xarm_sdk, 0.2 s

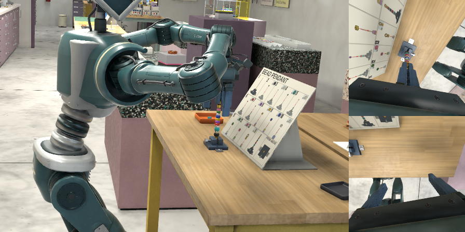R 297 -301 1054, 0 -1 -100, 0 -100 1, 110. L 447 -51 1019, 0 0 -100, -100 4 0, 4. Base. Camera -439 -1637 1383, 40 89 -23, 92 -40 6
right.set_servo_cartesian([297.1, -300.6, 1054.3, 179.6, 0.2, 0.0])
right.set_gripper_position(850)
left.set_servo_cartesian([446.8, -51.1, 1019.3, -180.0, 0.0, -92.2])
left.set_gripper_position(28)
base.move(0.0, 0.0, 0.0)

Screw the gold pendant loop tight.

right.set_servo_cartesian([297.3, -300.7, 1054.3, 179.6, 0.3, 0.0])
left.set_servo_cartesian([447.0, -51.4, 1019.4, -180.0, 0.0, -114.2])
left.set_gripper_position(0)
base.move(0.0, -0.1, 0.0)
